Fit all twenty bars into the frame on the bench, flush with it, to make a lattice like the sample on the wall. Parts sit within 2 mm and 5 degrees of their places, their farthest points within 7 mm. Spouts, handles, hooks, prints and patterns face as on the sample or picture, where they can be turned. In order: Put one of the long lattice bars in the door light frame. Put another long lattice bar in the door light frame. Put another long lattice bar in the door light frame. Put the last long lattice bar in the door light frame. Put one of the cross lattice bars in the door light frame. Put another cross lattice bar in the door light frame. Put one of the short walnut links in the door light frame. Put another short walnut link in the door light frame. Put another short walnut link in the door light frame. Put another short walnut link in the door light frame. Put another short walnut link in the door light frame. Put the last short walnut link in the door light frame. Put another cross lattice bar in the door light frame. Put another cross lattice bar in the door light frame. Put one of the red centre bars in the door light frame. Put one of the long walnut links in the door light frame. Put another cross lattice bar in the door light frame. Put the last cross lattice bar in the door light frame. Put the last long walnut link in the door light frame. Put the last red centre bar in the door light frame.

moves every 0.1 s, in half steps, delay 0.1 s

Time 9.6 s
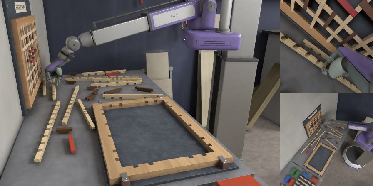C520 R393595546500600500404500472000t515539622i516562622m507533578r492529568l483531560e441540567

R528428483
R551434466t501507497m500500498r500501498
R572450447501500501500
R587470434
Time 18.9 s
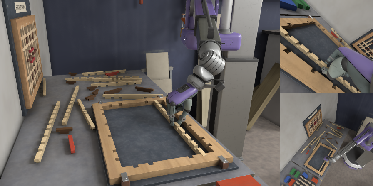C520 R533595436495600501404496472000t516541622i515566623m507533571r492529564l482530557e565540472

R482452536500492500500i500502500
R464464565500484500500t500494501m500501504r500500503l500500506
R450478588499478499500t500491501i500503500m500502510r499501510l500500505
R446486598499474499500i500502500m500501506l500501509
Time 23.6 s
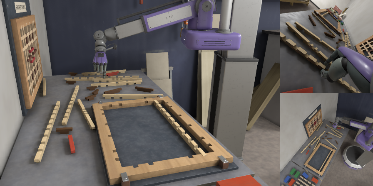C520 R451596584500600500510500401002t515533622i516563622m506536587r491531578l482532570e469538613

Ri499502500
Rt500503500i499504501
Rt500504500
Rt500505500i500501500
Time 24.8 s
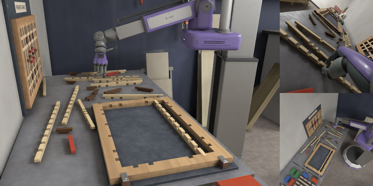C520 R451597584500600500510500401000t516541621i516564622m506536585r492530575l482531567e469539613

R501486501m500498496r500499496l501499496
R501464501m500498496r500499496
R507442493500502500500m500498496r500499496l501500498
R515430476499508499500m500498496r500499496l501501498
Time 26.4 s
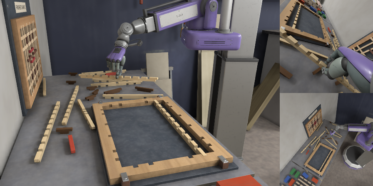C520 R476580532498600499463498407000t515541622i516564623m507533575r492529568l483531560e506525573

R553498395496530501500
R551498396497530503500
R553498392497528503500
R553498395497528503500
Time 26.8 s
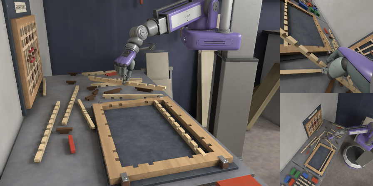C520 R488581508496600498443496418000t515541622i516564623m507533575r492529568l483531560e519526554

R554498393497528500500
R553498395497528500500
R553498395499530501500
R553498395497530503500
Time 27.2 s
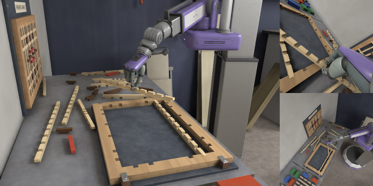C520 R498581487494600498429495430000t515541622i516564623m507533575r492529568l483531560e530526534

R553498395497530503500
R553498395497528503500
R551496394499528501500
R553498395499528501500
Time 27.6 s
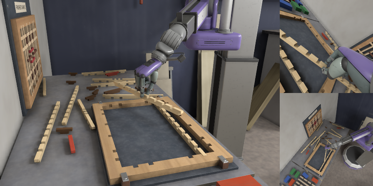C520 R508581466492600499416493446000t515541622i516564623m507533575r492529568l483531560e542527510

R553500395499528501500
R551504396499528501500t501506498
R546506402499526501500
R542512415499524501500
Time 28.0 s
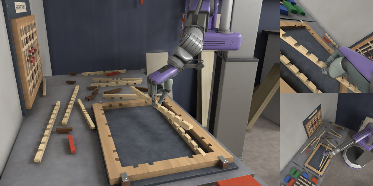C520 R518581444491600500408491463000t515541622i516564623m507533575r492529568l483531560e553528486

R531520440499516501500
R517530469500508500500
R504526490
R500514500
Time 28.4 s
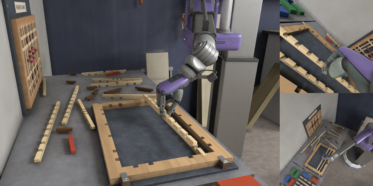C520 R524586433490599501404491472000t515541622i516564623m507533575r492529568l483531560e559533469

hold
hold
hold
hold
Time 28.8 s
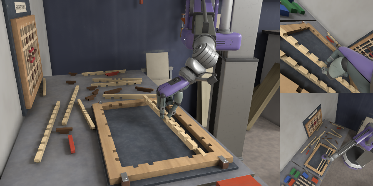C520 R524587433490600501404491472000t515541622i516564623m507533575r492529568l483531560e559534469

hold
R497498503
hold
hold
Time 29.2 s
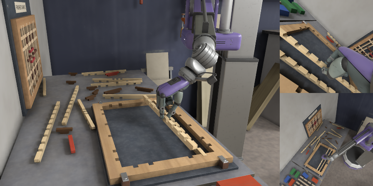C520 R523587434490600501404491472000t515541622i516564623m507533575r492529568l483531560e559534469

hold
R499500501503502497500
R499504501504504493500
R499504501504506493500
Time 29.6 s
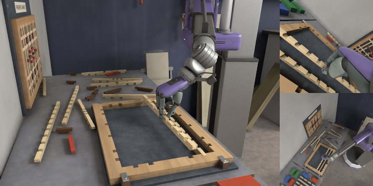C520 R523587434491600502404492472000t515541622i516564623m507533575r492529568l483531560e559534469

R500504500503504494500
R500508500501502496500
R499514501
R500514503
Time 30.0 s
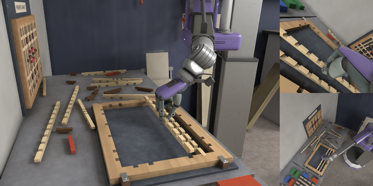C520 R523590433495600504403496475000t515541622i516564623m507533575r492529568l483531560e557535467

R500510503
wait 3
R499500501
hold
R499502501
hold
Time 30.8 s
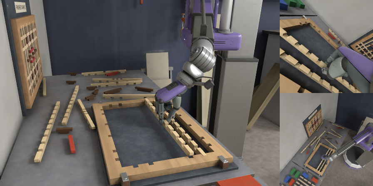C520 R523592434495600504403497475000t515541622i516564622m507533575r492529568l483531560e557537467

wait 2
R501502501501500501500t502515494i502484496m500500501r500501499l500500502
R501504501501500504500t505529484i505469488
R501508501t507539474i509458479m500499499r500500498l501500500
R501512501500500503500i509458478m500499497r499500496l501500498
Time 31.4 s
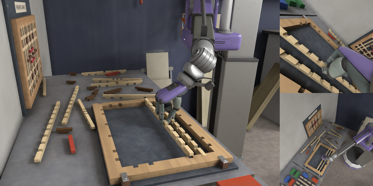C520 R523592434494600505403495475000t516542621i516563622m507534575r492529568l483531561e558537466

R501516501500500503500m500499496
R501518501500500503500i509458478r499500496l500500498
R501518501m500499497r500500497
R501516504499500501500
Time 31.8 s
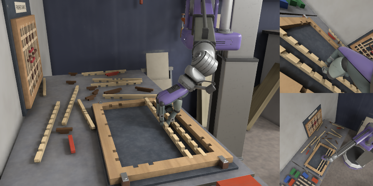C520 R523594433492600504403493475000t515543621i516563622m507533572r492529565l483531557e559540466

R500518503
R500520503
Rt507536476
hold
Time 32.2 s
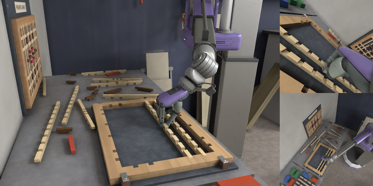C520 R524596433491600504404492475000t515544621i516563622m507532571r492529564l483531557e559541466

hold
R500506503t503520490i504476492r500500499
R500500503t501500500i500501500m500500501r500500501
R500498503t500499500m500500501r499500500
Rm500500499r500500499
Ri500499500m500500499r500500499
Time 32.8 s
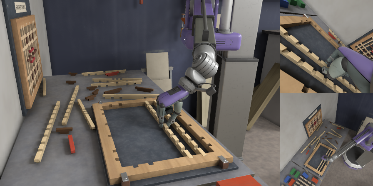C520 R524596433491600504403492475000t515542621i515566623m507533572r492529565l483531557e559541466

R500494503t500500499
R500474503t500498500i500501500
R494456506
R470450519t500499500
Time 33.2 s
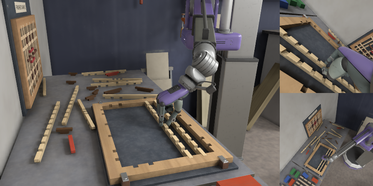C520 R524593434491600504403492475000t515541621i515567623m507533571r492529564l483531557e559540467

R441460534499502499500t500495501i500501500m500502504r499501506l500500502
R416474549500504497500t500490501i500503500m500502510r499501507l500500509
R404484557500504497500t500490501m500501507r499500504l500500506
R399494560499504499500i500501500m500500508r500501503l500501505
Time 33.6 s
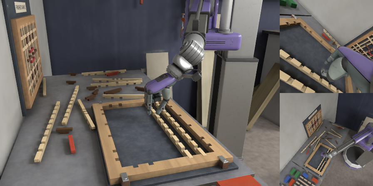C520 R514586439492600504403493476000t515536622i515568623m507534575r492529569l483531560e551533472

R397496562499504499500i500499500m500501506r500501503
R397500562499504499500i500498500l500501502
R399498560499506499500i500498500m499502504r500501503l500501502
R399498560499506499500i500498500r500501503l500501502
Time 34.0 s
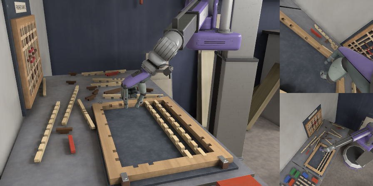C520 R492586453494600503402495479007t515530622i515568623m507535584r492531574l482532565e533532482

R399498560497504497500i500498500r500501504l500501505
R400498562499504499500
R400498562499504499500l500500504
R399498560499504499500l500500501
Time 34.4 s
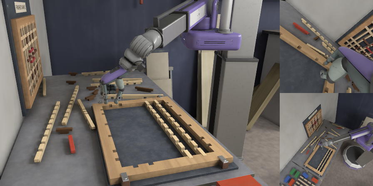C520 R474586463496600502402497482007t515529622i515566623m506536586r492532578l482532569e516531492

R400498559499504499500l500500501
R401498560499504499500
R400500562499506499500
R400502562499506499500
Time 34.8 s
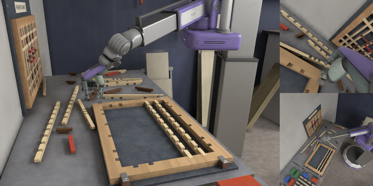C520 R452586476498600501401498485007t515529622i515566623m506536586r492532579l482532570e498531502

R404506557499504499500
R416510552499502499500
R430514543499502499500
R449520532
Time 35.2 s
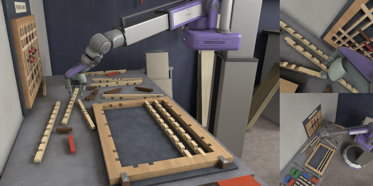C520 R434588487500600500401500487007t515529622i515566623m506536586r492532579l482532570e480532511

R472524520500502500500
R489516509
hold
hold
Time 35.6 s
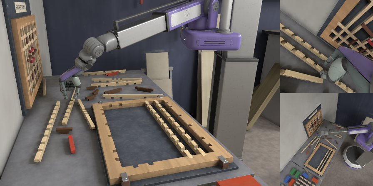C520 R428592490500600500401500488007t515529622i515566623m506536586r492532579l482532570e473536514

hold
hold
hold
R504498501
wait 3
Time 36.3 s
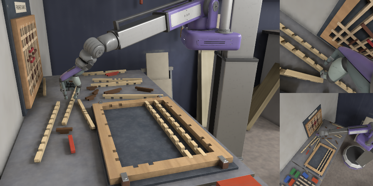C520 R428592490500600500401500488007t515529622i515566623m506536586r492532579l482532570e474536514

R501512501
R501524501t500502500i500498500
R501526501t500505500i501495499
R501518501
R501508501t500505500i500498500
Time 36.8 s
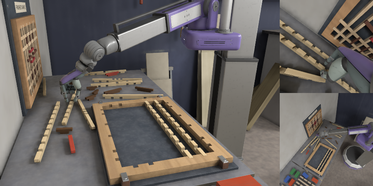C520 R428596490500600500401500488004t515531622i516564622m506536586r492532579l482532570e474539514

Rt500504500i499503501
Rt500504500i499502501
Rt500504500i500498500
Rt500505500i501496499
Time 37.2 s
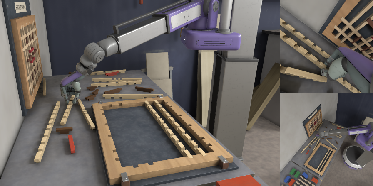C520 R428597490500600500401500488000t515536622i516564622m506536586r492532579l482532570e474541514

Rt500503500i501495499
Rt500504498r500499499
Rt501507497i501494499m501498496r500499496l501499497
hold
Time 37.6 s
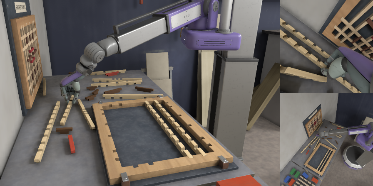C520 R428597490500600500401500488000t515538623i516562622m506536587r492532579l482532570e474540514

Rm501498496r500499496l502499496
Rt500507497i500493498m500498496r500499496l502499496
Rm500498496r500499496
Rm500498496r500499496l501500497
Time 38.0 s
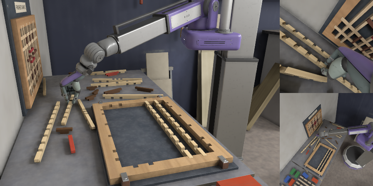C520 R428597490500600500401500488000t516538622i516561622m507534583r492530574l483531566e474541514

R500486503m500499496r500499496l501500497
R500466503i501494499m500499496r500499496
R501446501
R501434501m500499496r500500496l500501499
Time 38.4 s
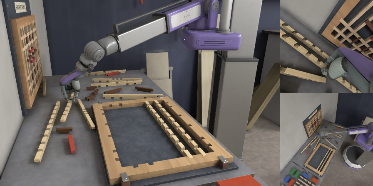C520 R428594490500600500401500488000t515539622i516562622m507533579r492529570l484530562e474538514

R501434501
R501444501
R501464501t501507498m500500498r499500497
R501482501
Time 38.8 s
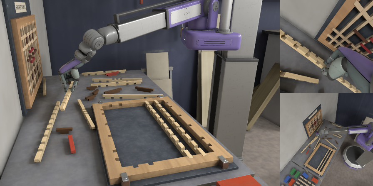C520 R428583490500600500401500488000t515539622i516561622m507532575r492529567l483531560e474528514

hold
hold
hold
B499505500
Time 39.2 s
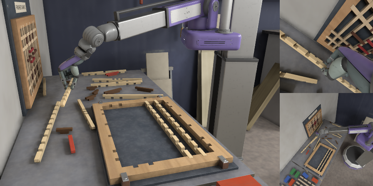C520 R428581490500600500401500488000t515538622i516561622m507533574r492529567l483531559e474526514

B497513500
B495522500
B494531500
B492539500
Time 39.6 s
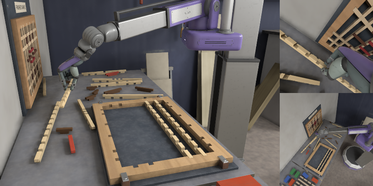C520 R429581487500600500401500488000t515538622i516561622m507533574r492529567l483531559e475526509

B491546500
B489552500
B488557500
B488559500
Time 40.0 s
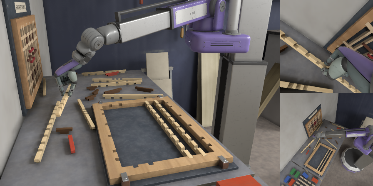C520 R432581467500600500401500488000t515538622i516561622m507533574r492529567l483531559e477526491

B488561500
B488560501
B488559501
B488556500
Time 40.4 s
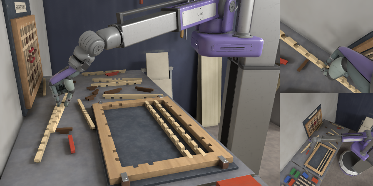C520 R435581442500600500401500488000t515538622i516561622m507533574r492529567l483531559e481526466

Rt502508497 B490550500
B491545500
B492538500
B494530500
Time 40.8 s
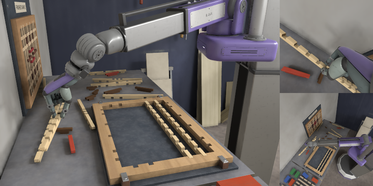C520 R439581420500600500401500488000t516538622i516561622m507533574r492529567l483531559e484526444

B496521500
B498511500
hold
hold
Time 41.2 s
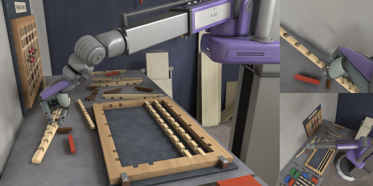C520 R440581410500600500401500488000t516539622i516561622m507533574r492529567l483531559e486526435

hold
hold
R523498505500498500500
R547498515
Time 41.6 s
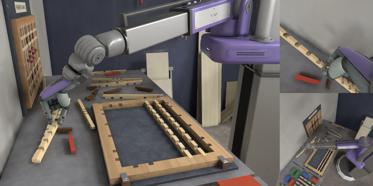C520 R440581410500600500401500488000t516539622i516561622m507533574r492529567l483531559e486526434

R572496523500496500500
R588498528503494500500
R602498530503492500500
R609498532503492500500
